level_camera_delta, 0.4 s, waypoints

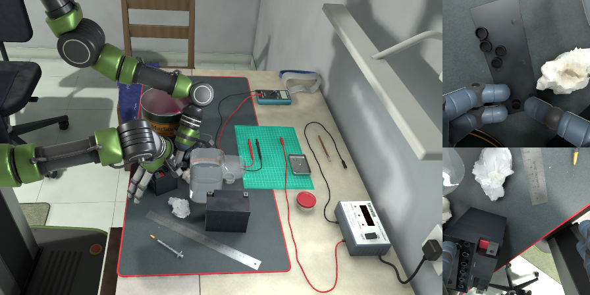R -123 763 691, -11 98 13, -58 4 -81, 126, tips 0 -75 145, 12 74 147, -12 74 146. L -45 856 853, 0 100 0, -48 0 -88, 14, tips 0 16 129, 12 -15 131, -12 -15 131. Base. Camera 862, 5 67 74, 100 -7 0

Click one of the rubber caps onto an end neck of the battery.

R497501498499500500500t500503502i500499500m500500500 L500500500500500500501t500500500i500500500m500499500 B500500500
